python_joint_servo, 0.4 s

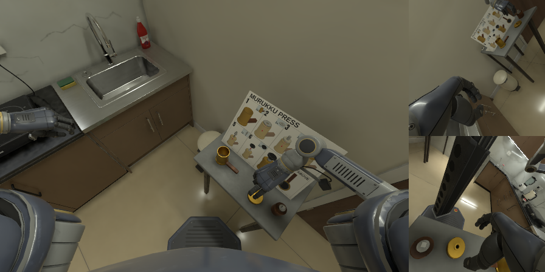R joints 85 61 -114 105 93 -79 -97, 266 -223 134, 0 0 -100, -49 87 0, 76, tips 15 1 125, 23 92 125, 6 92 126, -10 40 66, -21 39 60. L joints 86 59 -54 71 93 -96 -91, 421 490 284, 28 -1 -96, -43 89 -14, 11, tips 16 -36 121, 23 -62 124, 6 -63 123, -10 -40 65, -21 -39 59. Torso joints 704. Base. Head 0 57. Camera 101 0 762, 54 0 -84, 0 -100 0
right.servo_j([1.476, 1.068, -1.990, 1.825, 1.621, -1.378, -1.697])
right.gripper.move(0.076)
right.move_thumb(0.015, 0.001, 0.125)
right.move_index(0.023, 0.092, 0.125)
right.move_middle(0.006, 0.092, 0.126)
right.move_ring(-0.010, 0.040, 0.066)
right.move_little(-0.021, 0.039, 0.060)
left.servo_j([1.503, 1.023, -0.947, 1.236, 1.623, -1.670, -1.582])
left.gripper.move(0.011)
left.move_thumb(0.016, -0.036, 0.121)
left.move_index(0.023, -0.062, 0.124)
left.move_middle(0.006, -0.063, 0.123)
left.move_ring(-0.010, -0.040, 0.065)
left.move_little(-0.021, -0.039, 0.059)
torso.move(0.704)
base.move(0.000, 0.000, 0.000)
head.move(0.001, 1.000)

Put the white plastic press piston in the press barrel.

right.servo_j([1.484, 1.071, -1.995, 1.827, 1.622, -1.384, -1.703])
left.gripper.move(0.028)
left.move_thumb(0.015, -0.025, 0.125)
left.move_index(0.023, -0.069, 0.126)
left.move_middle(0.006, -0.068, 0.126)
left.move_ring(-0.010, -0.040, 0.067)
left.move_little(-0.021, -0.039, 0.060)
